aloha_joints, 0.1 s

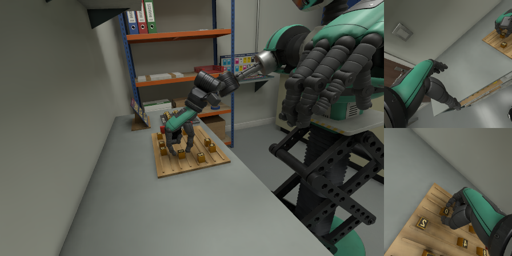R joints 71 12 -67 86 30 -84 59, 579 45 35, 0 0 -100, 100 6 0, 16, tips 15 26 124, 15 69 126, 7 43 74, -10 40 66, -21 39 60. L joints 79 102 -46 129 91 -75 31, 402 360 234, 0 0 -100, -100 0 0, 96, tips 15 12 123, 21 -106 124, 4 -106 125, -12 -107 122, -28 -104 102. Torso joints 235. Camera 623 563 317, -15 -91 -37, -98 19 -8
[1.374, 1.784, -0.801, 2.245, 1.591, -1.309, 0.536, 1.00, 0.015, 0.012, 0.123, 0.021, -0.106, 0.124, 0.004, -0.106, 0.125, -0.012, -0.107, 0.122, -0.028, -0.104, 0.102, 1.232, 0.214, -1.164, 1.493, 0.519, -1.467, 1.025, 0.16, 0.015, 0.026, 0.124, 0.015, 0.069, 0.126, 0.007, 0.043, 0.074, -0.010, 0.040, 0.066, -0.021, 0.039, 0.060, 0.235]

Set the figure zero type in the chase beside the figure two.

[1.374, 1.784, -0.801, 2.245, 1.591, -1.309, 0.536, 1.00, 0.015, 0.012, 0.123, 0.021, -0.106, 0.124, 0.004, -0.106, 0.125, -0.012, -0.107, 0.122, -0.028, -0.104, 0.102, 1.232, 0.214, -1.164, 1.493, 0.519, -1.468, 1.025, 0.11, 0.015, 0.029, 0.124, 0.015, 0.063, 0.125, 0.007, 0.044, 0.074, -0.010, 0.041, 0.066, -0.021, 0.039, 0.060, 0.235]
